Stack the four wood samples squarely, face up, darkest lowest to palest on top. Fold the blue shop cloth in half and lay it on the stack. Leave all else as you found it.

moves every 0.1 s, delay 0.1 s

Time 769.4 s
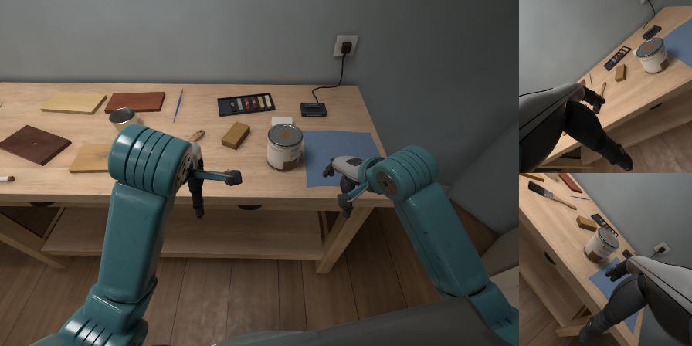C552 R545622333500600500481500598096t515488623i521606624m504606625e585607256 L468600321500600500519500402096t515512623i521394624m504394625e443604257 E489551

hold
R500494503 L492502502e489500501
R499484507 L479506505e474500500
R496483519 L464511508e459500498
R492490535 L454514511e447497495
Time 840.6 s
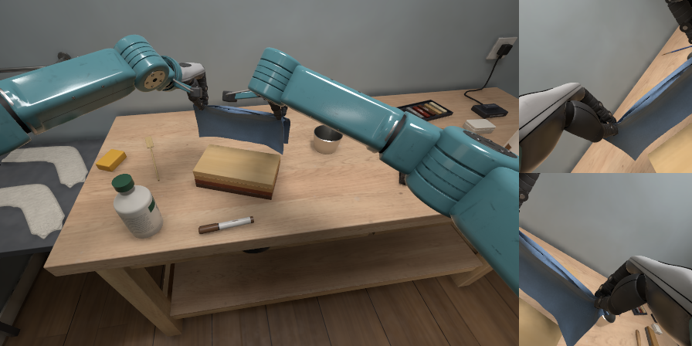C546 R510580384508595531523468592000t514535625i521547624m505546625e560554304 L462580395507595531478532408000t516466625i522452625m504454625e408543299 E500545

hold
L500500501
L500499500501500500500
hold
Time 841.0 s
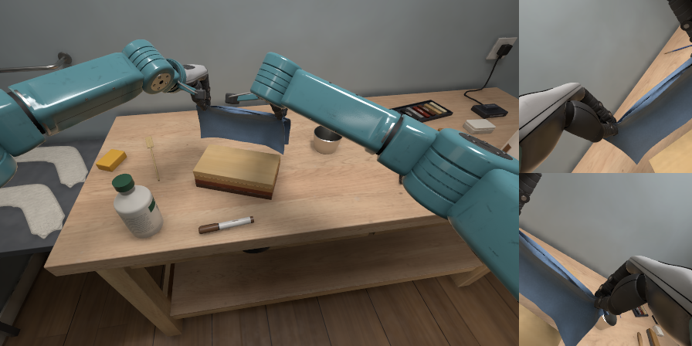C546 R511581386508594532522467592000t514535625i521547624m505546625e560555304 L462581398507595532478533408000t516466625i522452625m504454625e412544300 E500545

hold
hold
hold
hold
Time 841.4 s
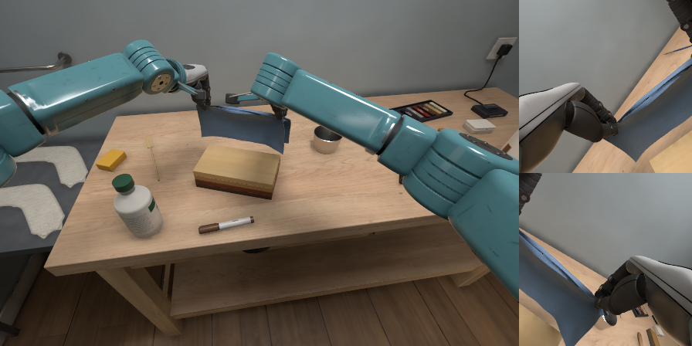C546 R511581386508594532522467592000t514535625i521547624m505546625e560555304 L462581398507594532478533408000t516466625i522452625m504454625e411544300 E500545

hold
hold
hold
hold
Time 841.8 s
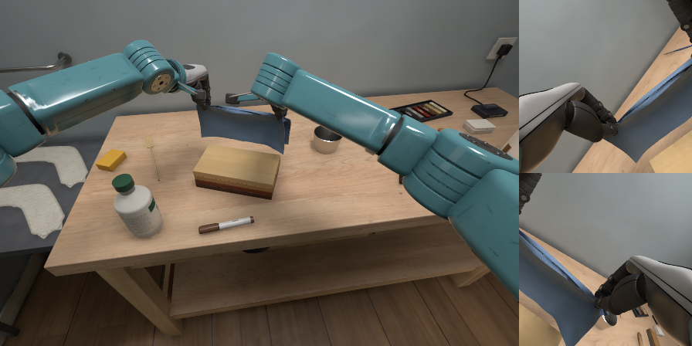C546 R511581386508594532522467592000t514535625i521547624m505546625e560555304 L462581398507594532478533408000t516466625i522452625m504454625e411544300 E500545

hold
R499510497 L500510498
R499520494 L500521494499500500500e496507498
R499526491 L499526492e494509497
R499526490499499500500 L498525491499500500500e493511496
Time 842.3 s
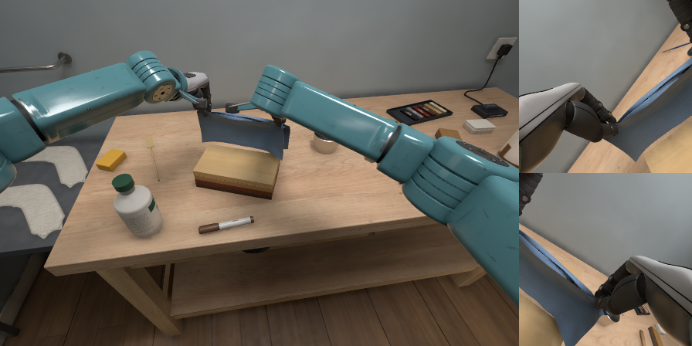C546 R511587384508594532522467592000t514535625i521547624m505546625e560557303 L462587396507595532478532408000t516466625i522452625m504454625e411546300 E500545

R497525487 L498525487e491512495
R497523485499500500500 L497524485499500500500
R496522481498500500500 L495523481498500500500
R495521479498500500500e505511496 L495521479498500500500
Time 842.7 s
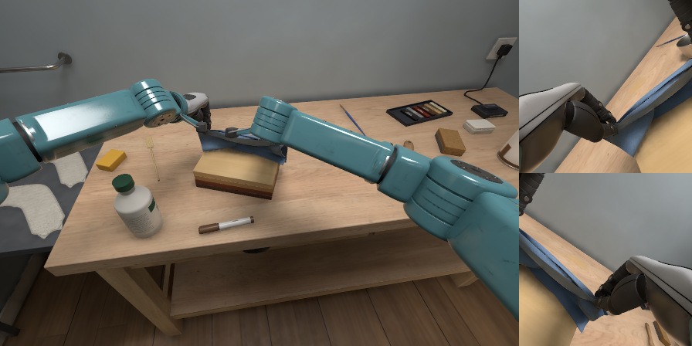C546 R510597379507595531522468592000t514535625i521547624m505546625e563564301 L461597390507595530478531408000t516466625i522452625m504454625e407551297 E500545

R495519478498500501500e505510496 L495519478498500500500
R495518478e504511496 L495518478
R495516479498500500500 L495516479498500500500
R495514480498500500500 L495514480498500501500
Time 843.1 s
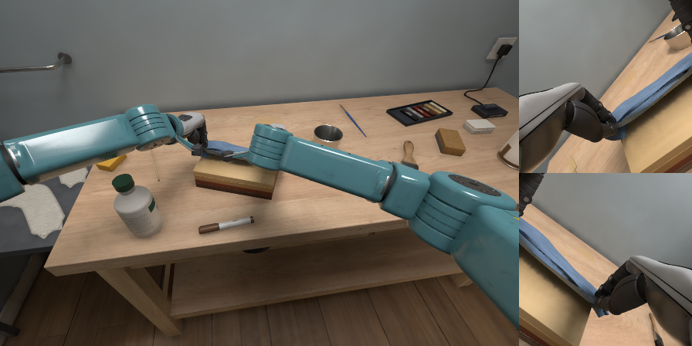C546 R507605369506596529522471593000t514535625i521547624m505546625e565568299 L459605381507596528478529407000t516466625i522452625m504454625e400555293 E500545

R495511482498500500500 L495512482498500501500
R496510484 L496509484
R498506490 L497506491499500500500
L499502497
